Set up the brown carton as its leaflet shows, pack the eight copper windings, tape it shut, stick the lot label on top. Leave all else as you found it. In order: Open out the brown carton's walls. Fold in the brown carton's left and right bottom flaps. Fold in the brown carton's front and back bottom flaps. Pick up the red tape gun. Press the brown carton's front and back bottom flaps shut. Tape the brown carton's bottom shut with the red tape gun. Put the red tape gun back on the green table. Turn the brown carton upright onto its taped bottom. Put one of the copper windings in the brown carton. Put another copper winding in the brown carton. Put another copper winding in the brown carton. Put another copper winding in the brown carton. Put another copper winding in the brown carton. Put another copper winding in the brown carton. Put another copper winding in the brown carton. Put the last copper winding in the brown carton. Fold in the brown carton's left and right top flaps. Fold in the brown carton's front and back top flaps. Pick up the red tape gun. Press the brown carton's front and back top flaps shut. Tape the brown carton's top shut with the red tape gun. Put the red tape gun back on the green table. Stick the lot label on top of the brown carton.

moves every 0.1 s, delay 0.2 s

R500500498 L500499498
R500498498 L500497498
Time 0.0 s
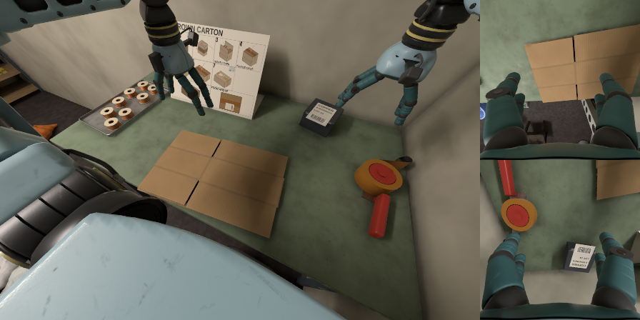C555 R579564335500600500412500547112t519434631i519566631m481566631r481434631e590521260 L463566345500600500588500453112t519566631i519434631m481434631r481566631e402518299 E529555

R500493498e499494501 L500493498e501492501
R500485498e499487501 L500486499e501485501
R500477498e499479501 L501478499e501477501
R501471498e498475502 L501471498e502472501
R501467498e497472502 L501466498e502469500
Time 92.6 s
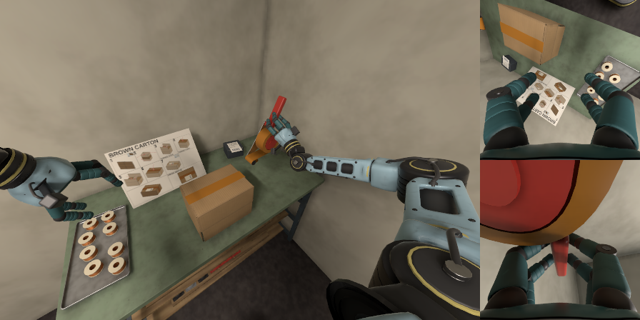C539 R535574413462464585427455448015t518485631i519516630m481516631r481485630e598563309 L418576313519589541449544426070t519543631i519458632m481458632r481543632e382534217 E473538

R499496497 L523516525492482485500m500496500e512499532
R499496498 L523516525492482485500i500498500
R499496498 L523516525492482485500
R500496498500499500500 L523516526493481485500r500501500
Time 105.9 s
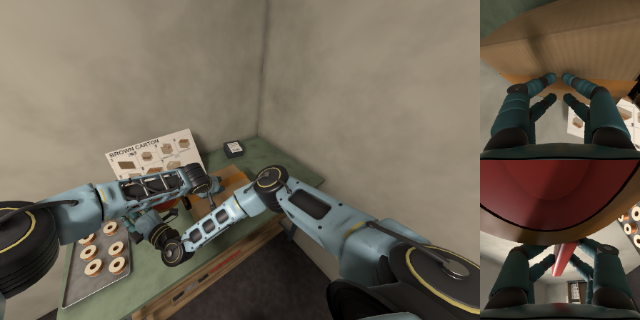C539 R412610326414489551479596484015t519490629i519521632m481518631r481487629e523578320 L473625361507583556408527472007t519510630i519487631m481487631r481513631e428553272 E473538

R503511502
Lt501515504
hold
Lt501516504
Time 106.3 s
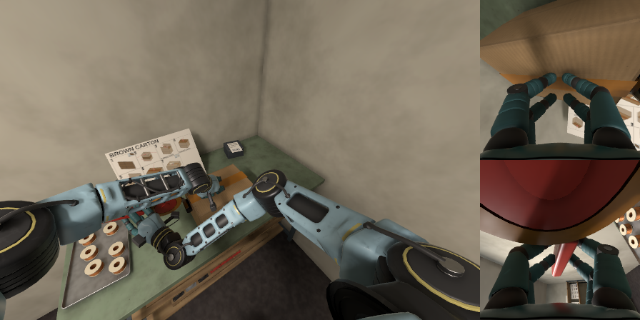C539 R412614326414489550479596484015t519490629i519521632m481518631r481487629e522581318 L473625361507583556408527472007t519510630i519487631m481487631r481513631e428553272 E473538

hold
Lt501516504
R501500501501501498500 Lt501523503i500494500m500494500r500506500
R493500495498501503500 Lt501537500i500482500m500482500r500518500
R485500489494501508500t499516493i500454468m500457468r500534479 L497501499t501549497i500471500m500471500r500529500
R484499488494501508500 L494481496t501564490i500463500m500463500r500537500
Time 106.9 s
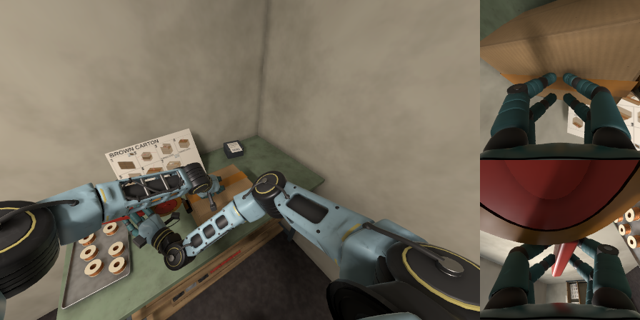C539 R412615326414489551478596484015t519490629i519521632m481518631r481487629e522582317 L473625361507583556408527472012t519514630i519485631m481485631r481515631e428553272 E473538

R487497491t499519491i500455467m500457467e487503491 L490458492t501569483i500460500m500460500r500540500
R492496495 L485438488r500529499
R496493496 L483426482t500503501e473458482
R499493495 L476429472t499480512e465458474
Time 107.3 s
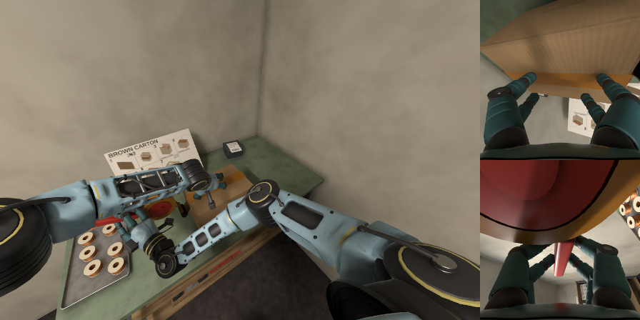C539 R408615323416485552469593478015t519488630i519519631m481517631r481486629e517584313 L471617359506583555408526471112t519583621i519445633m481445633r481555633e424546269 E473538

R500492495 L468436464t499476514i500498499m500498499e459462467
R499493496 L460445457e454468460
R498494497501500500500 L454452454t500494503e453475455
R497495498 L450456452e454481450
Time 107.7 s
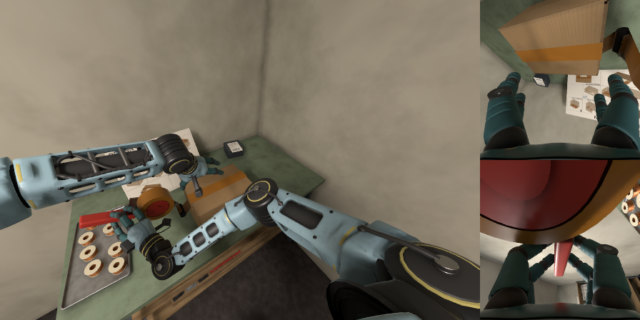C539 R407612322416485552469593478015t519488630i519519631m481517631r481486630e517583313 L463594351506582556408526472112t518570629i519434631m481434631r481565631e411532259 E473538

R498494498 L450458451e457487447
R498494498500500500500 L451458451e460491444
R499493497 L452458451e465495443
R499493497 L452458451e469499442
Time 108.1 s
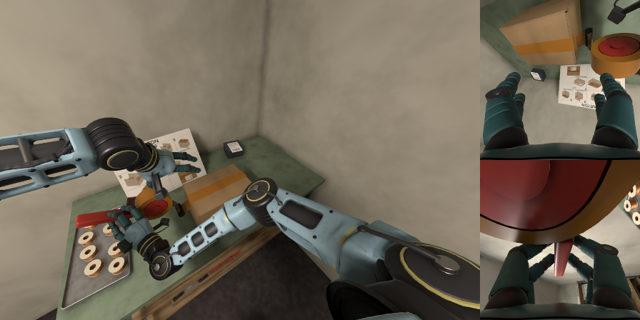C539 R406611321416484552469592478015t519487630i519519631m481517631r481486630e517583313 L447580335507582556408527472112t519566631i519434631m481434631r481566631e396527241 E473538

R500489498500500500500 L453460453e475503444
R504466501499500503500 L463471462
R510441506497500506500 L475484474
R523425515494500509500e526469526 L485493483
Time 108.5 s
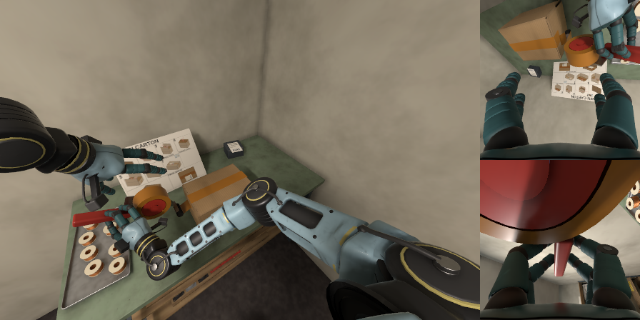C539 R406610321416484552468592477015t519487630i519519631m481517631r481486630e516583313 L433568321507582556408527472112t519566631i519434631m481434631r481566631e388527226 E473538

R536424524493500511500e538468528 L489497487
R550436534492500513500e551473527 L490498487
R560450541491500515500e561481523 L489498486
R567462545490500515500e568487517 L489499486
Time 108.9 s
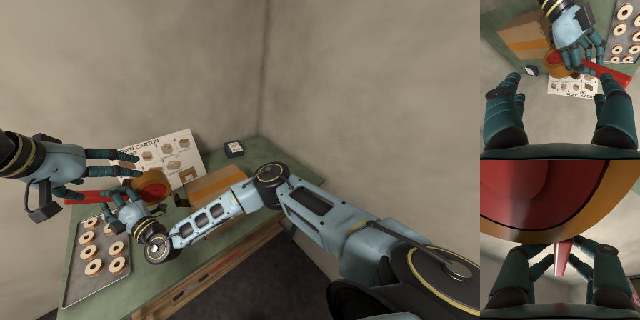C539 R413586327418480554459586470015t519487630i519518631m481517631r481486630e529572323 L425564314507583556408527472112t519566631i519434631m481434631r481566631e385529216 E473538

R571468548490500516500e573488511 L488498487
R573472549490500516500e573492503 L489498487
R574475550490500517500e571494496 L489499487
R574482551489501518500e566495491 L489499487
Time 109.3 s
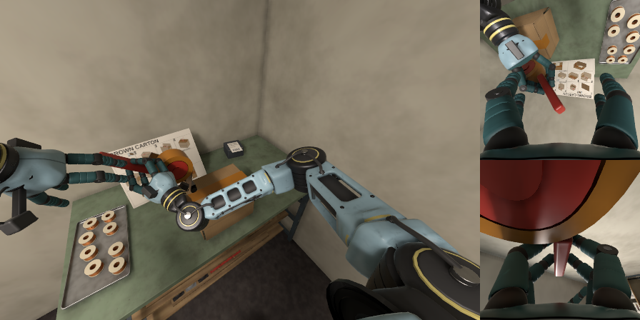C539 R434573342422473557445573459015t519487631i519518631m481516630r481485630e552567328 L420563309506583556408526471112t519566631i519434631m481434631r481566631e383531210 E473538

R575488551488501519500e562496486 L488499487
R575496551487501521500e556501482 L488499486
R575501551486500522500t500522489i500458469m500459469r501537477e550501480 L488498487
R575506551485500522500e543502479 L488498486
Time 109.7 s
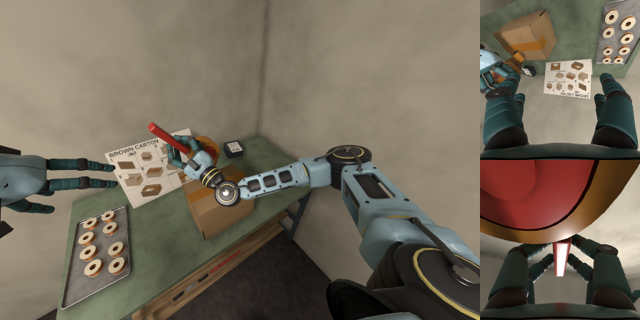C539 R458567359429466561432554450015t519486631i519517630m481516630r481485630e574566324 L416563305506583556408526471112t519566631i519434631m481434631r481566631e381534205 E473538

R574507550485500522500e536500480 L488498487
R574507550485501522500e531498481 L488499486
R574507550485501523500i500459470m500460470e526496483 L488499487
R574507550484501523500e520496486 L488499486
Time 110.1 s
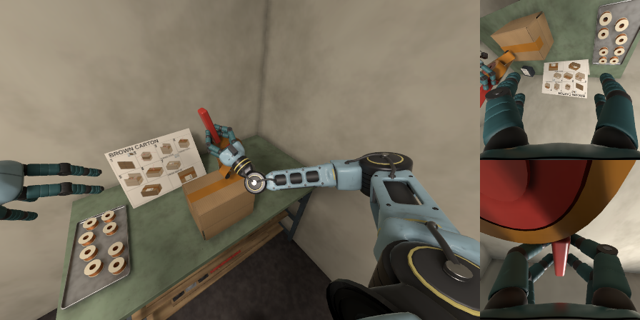C539 R483570377438461568422525443015t519486631i519517630m481516630r481484631e588566317 L412563301506583556408526471112t519566631i519434631m481434631r481566631e381536201 E473538

R573507550484500523500 L488499486
R573507550484500523500t499524488i501460472m501461471r501538476 L487499486
R573507549484501523500 L487499487
R574507549484501523500 L487498487
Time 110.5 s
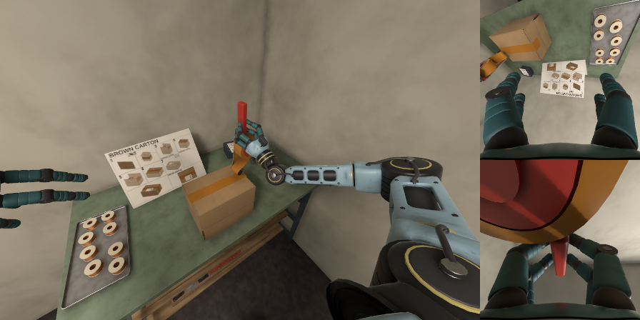C539 R508572395449459576419492441015t519485631i519516629m481515630r481484631e595565312 L407563297506583556408526471112t519566631i519434631m481434631r481566631e380539196 E473538

R569506546485501522500 L488498487
R550503533489501516500 L492499490
R527501517
R508499504i501462474m501462473r501539475
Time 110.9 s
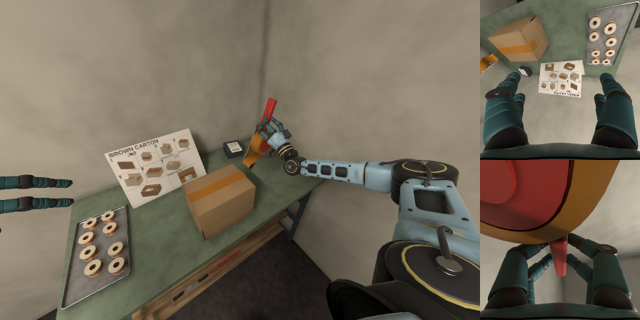C539 R529575410458461582424465445015t518484631i519515629m481515629r481484631e597565310 L404562294506583556408526471112t519566631i519434631m481434631r481566631e380541193 E473538

hold
hold
Rt500526487
hold
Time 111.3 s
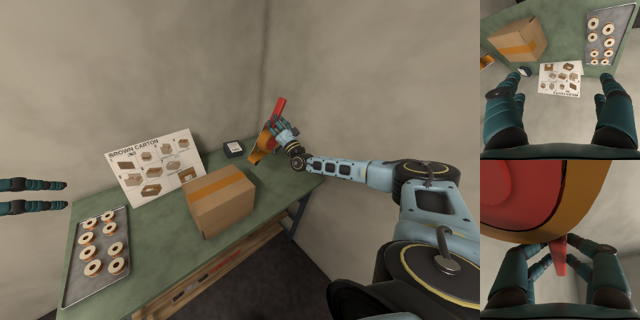C539 R536576415461463584427457447015t518484631i519515629m481515629r481484631e597565310 L403562293506583555408526471112t519566631i519434631m481434631r481566631e380542192 E473538

R500498498499500501500
B502495504
B506487510
R500498500 B510478518
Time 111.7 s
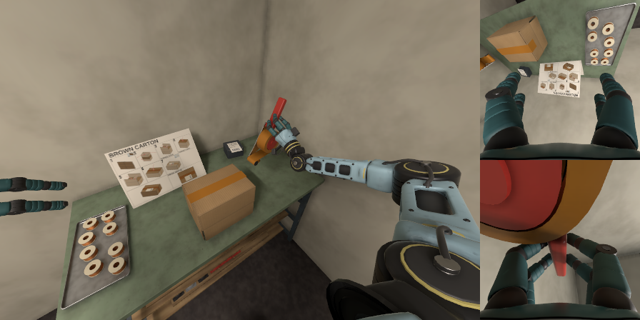C539 R536576415461463585427456448015t518484631i519515629m481515629r481484631e598565310 L403562293506583555408526471112t519566631i519434631m481434631r481566631e381542192 E473538

L503499502 B514469526
B518460533
B522453538
Ri500463475r500539474 B524447543
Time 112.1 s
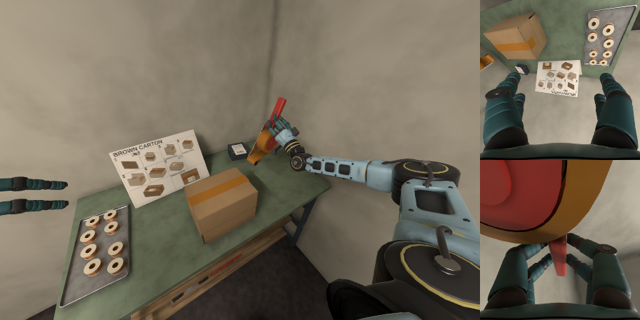C538 R536575416461464585427456448015t518484631i519515629m481515629r481484631e598565311 L403562293506583556408526471112t519566631i519434631m481434631r481566631e381542193 E473538

B527442547
B529439551
B530437552
B530437553
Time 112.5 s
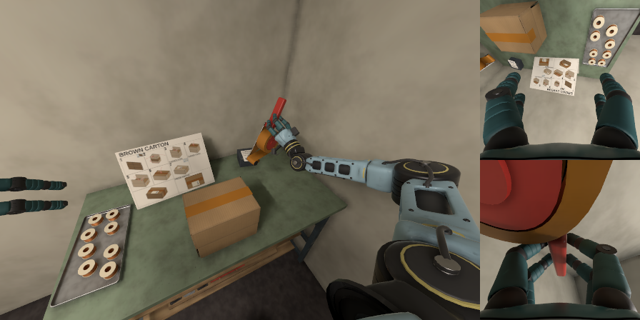C539 R536576415462464585427456448015t518484631i519515629m481515629r481484631e597565311 L402562293506583556408526471112t519566631i519434631m481434631r481566631e380542193 E473538

B530437552
B529439550
Rt500527486m500462474r500540473 B527443547
B525448543
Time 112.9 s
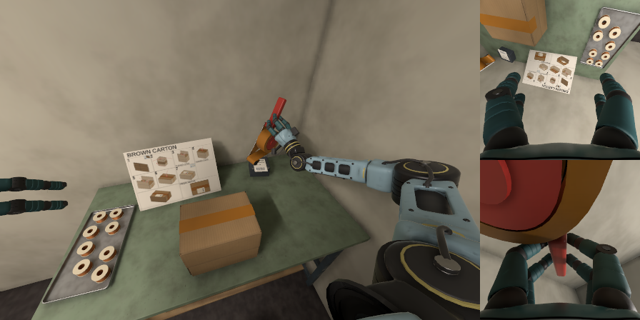C539 R536576415462464585427456448015t518484631i519515629m481515629r481484631e597565310 L402562293506583555408526471112t519566631i519434631m481434631r481566631e380542192 E473538

B522454538
B518461532
B514469526
B509478518
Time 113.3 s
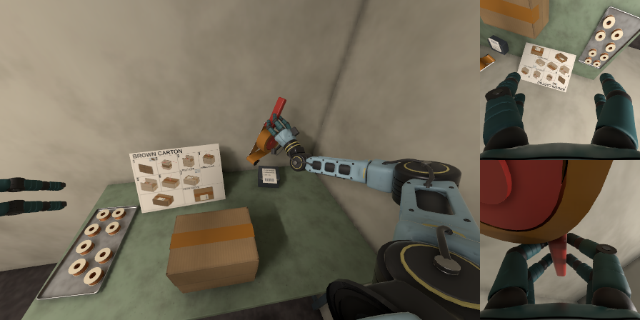C539 R535576415462464585427456448015t518484631i519515629m481515629r481484631e596565306 L402562292506583555408526471112t519566631i519434631m481434631r481566631e378542191 E473538

B505488510
hold
hold
hold
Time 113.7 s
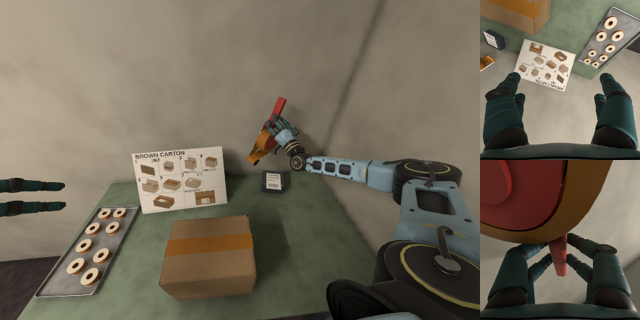C539 R535576414462464585427456448015t518484631i519515629m481515629r481484631e596565309 L402562292506583555408526471112t519566631i519434631m481434631r481566631e379542190 E473538

Rm500463475
hold
hold
hold
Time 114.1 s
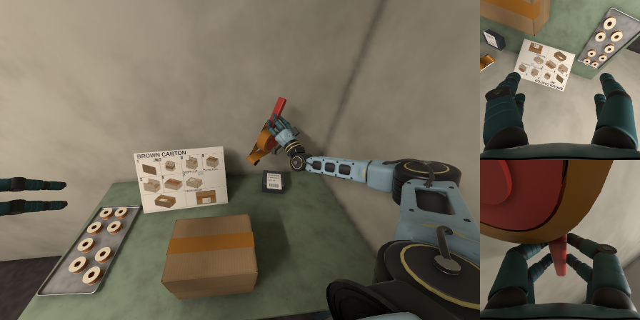C539 R536576415462464585427456448015t518484631i519515629m481515629r481484631e598565311 L403562293506583556408526471112t519566631i519434631m481434631r481566631e381542192 E473538

hold
Ri500464476r500540472
hold
hold
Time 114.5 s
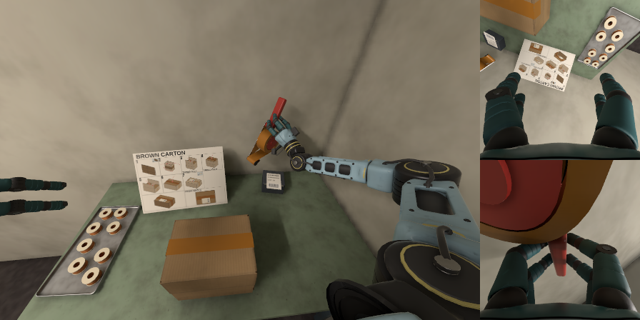C539 R536576415462464585427456448015t518484631i519515629m481515629r481484631e597565310 L403562293506583555408526471112t519566631i519434631m481434631r481566631e380542192 E473538

hold
R518505483492507507500
R535511467483514513500
R549516453476520518500
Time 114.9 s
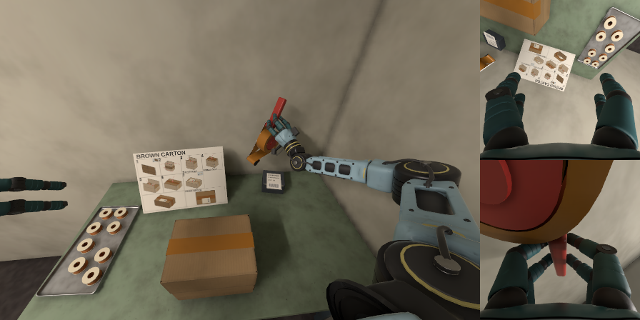C539 R537576414463464586427454450015t518484631i519515629m481515629r481484631e598565309 L403562293506583555408526471112t519566631i519434631m481434631r481566631e380542192 E473538

R553516449474522519500
R553517449473522519500
R552518451473522519500
R552519452473522520500
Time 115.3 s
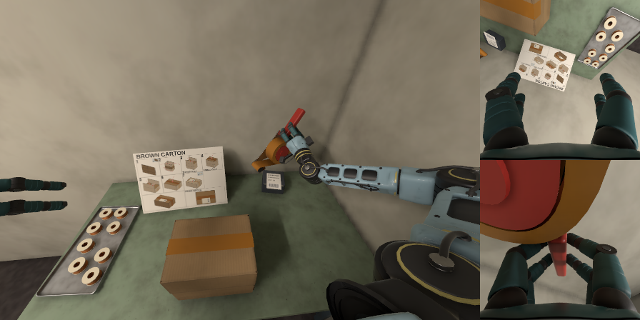C539 R555582400491487599431429484015t518484631i519515629m481515629r481484631e609558296 L403562293506583555408526471112t519566631i519434631m481434631r481566631e380542192 E473538

R553519452473523520500t500528485i500464477m500463476r500540471e518482455
R554519452473523520500
R554518451473523520500
R554518451473523520500
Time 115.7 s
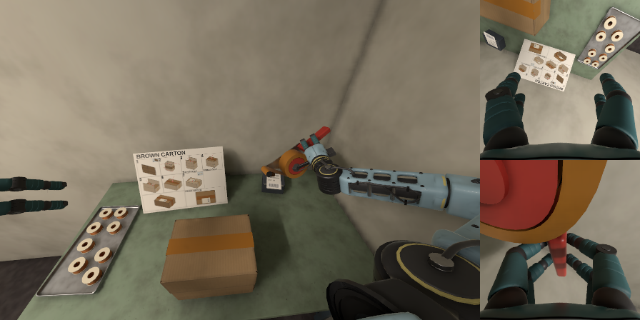C539 R573590384516518597449417524015t518483631i519515629m481515629r481484631e616551281 L403562293506583555408526471112t519566631i519434631m481434631r481566631e380542192 E473538

R553518453473523521500
R547519457474525521500
R540521463475527521500
R530524469475530520500
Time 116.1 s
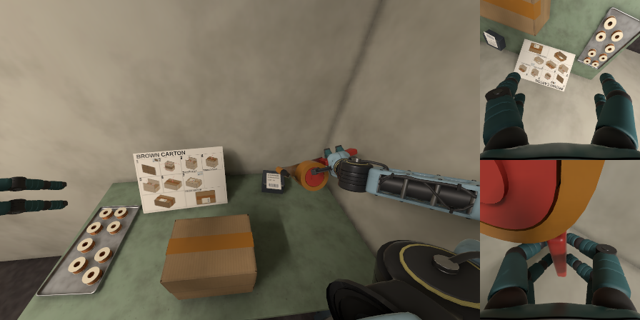C539 R589596371530547583474420555015t518483631i519514629m481515629r481484631e618547270 L402562293506583555408526471112t519566631i519434631m481434631r481566631e380542193 E473538

R523526475476532520500e500507514
R516527480477533519500i500465478m500464477
R512527484478533519500
R509527486479534518500
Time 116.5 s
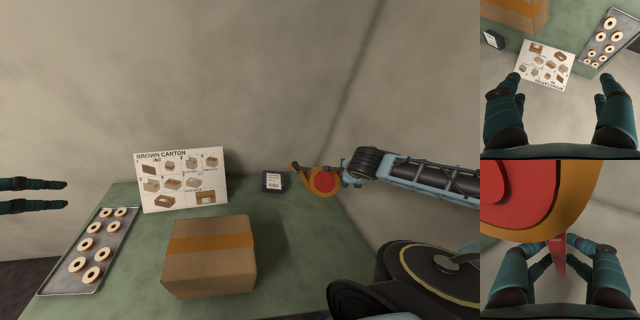C539 R601607360540577549518440578015t518483631i519515629m481515629r481484631e618546269 L402562293506583555408526471112t519566631i519434631m481434631r481566631e380542193 E473538

R508528486480534518500
R508531487480535517500
R507533487481535516500
R507537488482536514500
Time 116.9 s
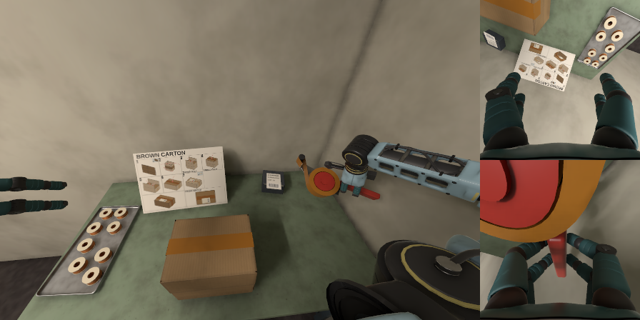C539 R604618354536592513558467574015t518484631i519515629m481515629r481484631e616550279 L402562293506583555408526471112t519566631i519434631m481434631r481566631e380542192 E473538

R507540488484537512500
R508545488486538510500t500529484m500464478
R508549487487539508500
R508555488488539506500
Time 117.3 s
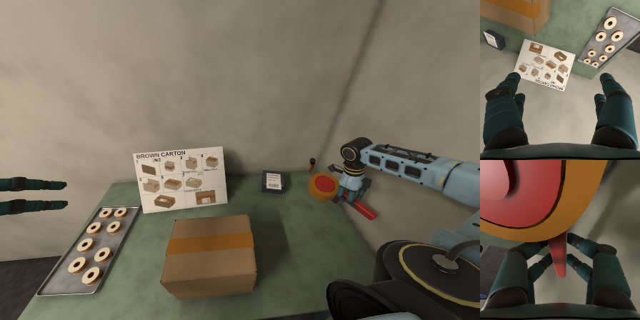C539 R606632350521596480588491547015t518484631i519515630m481515629r481484631e612554290 L402562293506583555408526471112t519566631i519434631m481434631r481566631e380542192 E473538

R507560489489538504500
R506565491492530502500
R505567493495522501500
R503560495
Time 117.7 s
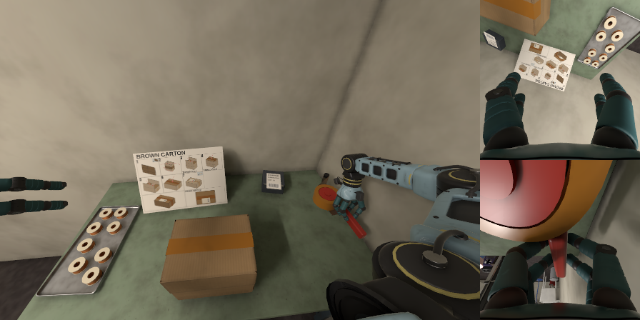C539 R608652346502592460600500505015t518484631i519516630m481515630r481484631e605563302 L402562293506583555408526471112t519566631i519434631m481434631r481566631e380542192 E473538

R502548497501505500500
R501528498
hold
hold
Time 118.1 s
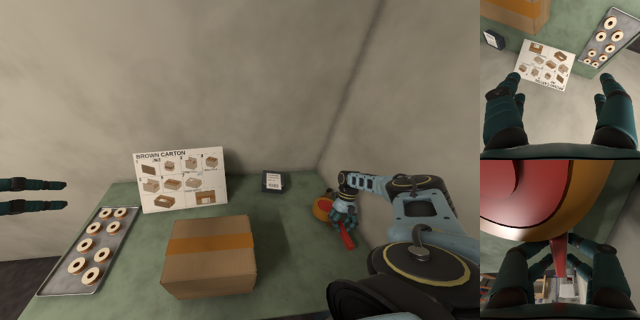C539 R609669345497590457600501494015t518484631i519516630m481516630r481484631e597573307 L402562293506583555408526471112t519566631i519434631m481434631r481566631e380542192 E473538

Ri500463476m500462476
hold
hold
hold
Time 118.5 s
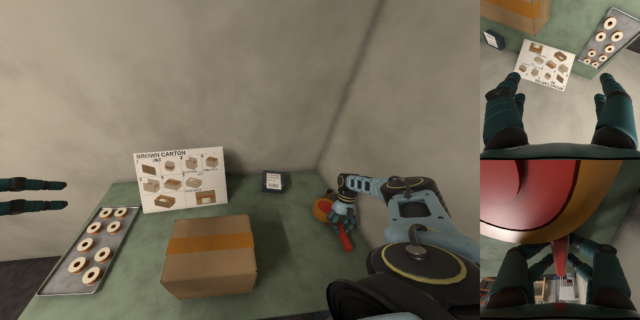C539 R609671345498591459600500495015t518485631i519516630m481516630r481485630e596575308 L402562293506583555408526471112t519566631i519434631m481434631r481566631e380542192 E473538

R500499499501500500500
R500499500
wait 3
R499499499t500521489i500470484m500470484r500532480
Rt500508497i500489496m500489496r500512495
R499498499t500499500i500501500m500501500r500499500
R499493499t500497500i500503500m500503500r500497500
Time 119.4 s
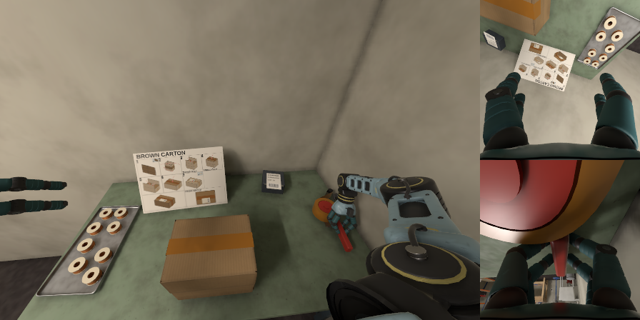C539 R609671346498591459600500495016t518485631i519517631m481517630r481485630e596575308 L402562293506583555408526471112t519566631i519434631m481434631r481566631e380542192 E473538

R499469499501497500500t500495500i500504500m500504500r500495500
R497444498502491501500t500482500i500517500m500517500r500482500
R491431497505476503500t500471500i500529500m500529500r500471500
R484434495507461504500t500464500i500537500m500537500r500463500
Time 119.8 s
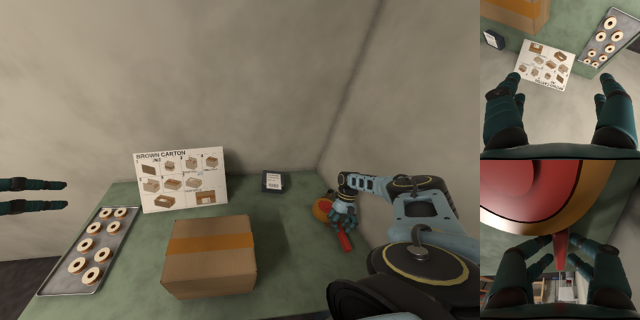C539 R609666346498591460600500497023t518481631i519520631m481520631r481481631e598573307 L403562293506583555408526471112t519566631i519434631m481434631r481566631e380542192 E473538

R480444495509450505500t500469501i500535500m500535500r500467501
R478452495510446506500t500481500r500475499e522476465
R478458496510445507500t500489499r500486499e518481465
R479461495510444507500t500495499e516486463
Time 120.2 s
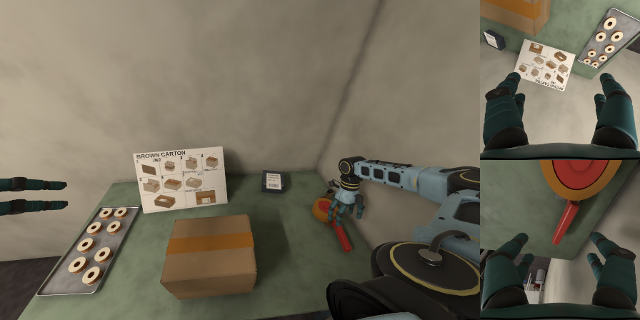C539 R604646345510595470592503540100t518441632i519558632m481558632r481444632e609558296 L402562293506583555408526471112t519566631i519434631m481434631r481566631e380542193 E473538

R479462495510444506500
R479463494510444507500
R478466492509445508500
R477470490509445509500
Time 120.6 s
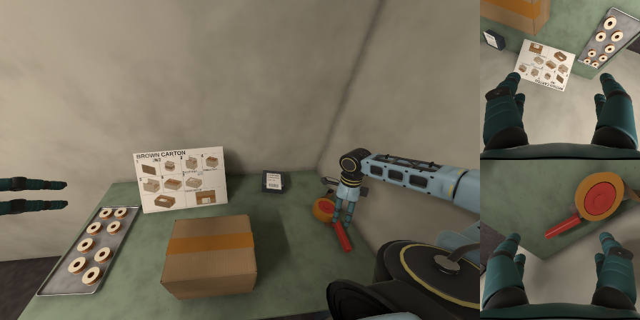C539 R597631344516599494542499591112t518434631i519566631m481566631r481434631e616551281 L402562293506583555408526471112t519566631i519434631m481434631r481566631e380542193 E473538

R475477487508445510500
R473482486507444512500e504497467
R471488483505444513500
R470492482504445514500
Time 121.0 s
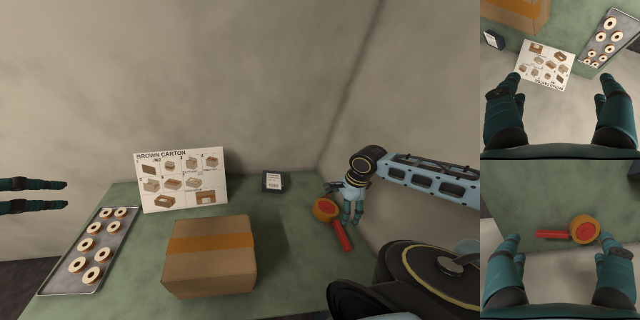C539 R588622341503599510480490597112t518434631i519566631m481566631r481434631e618548269 L402562293506583555408526471112t519566631i519434631m481434631r481566631e380542193 E473538

R469495481503445514500
R468496481503445515500e501507490
R468496481503444515500e501510497
R468497480503445515500e501512502
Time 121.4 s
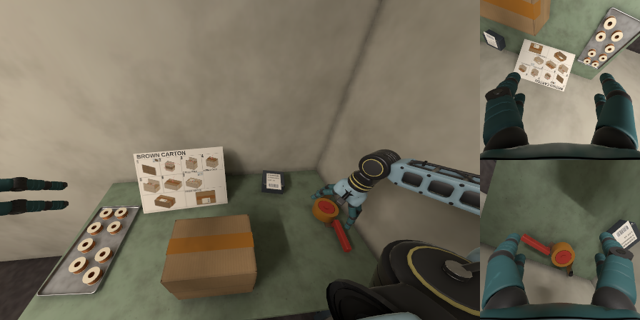C539 R579621336484598510433481572112t518434631i519566631m481566631r481434631e619548263 L402563293506583555408526471112t519566631i519434631m481434631r481566631e380542193 E473538

R468497481503445515500e500511512
R469497482502448514500e500510517
R478497487502462510500
hold
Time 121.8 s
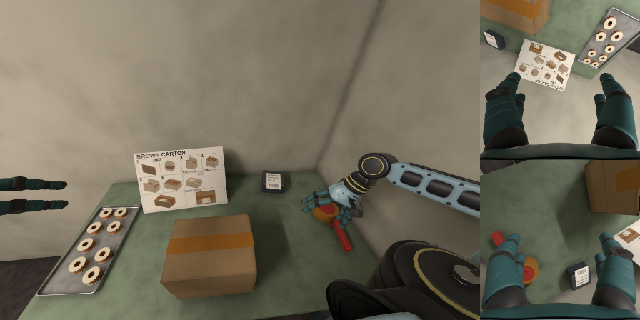C539 R566619329464593494407464510112t518434631i519566631m481566631r481434631e619552265 L402562293506583555408526471112t519566631i519434631m481434631r481566631e380542193 E473538

R496499496500493502500
hold
hold
hold
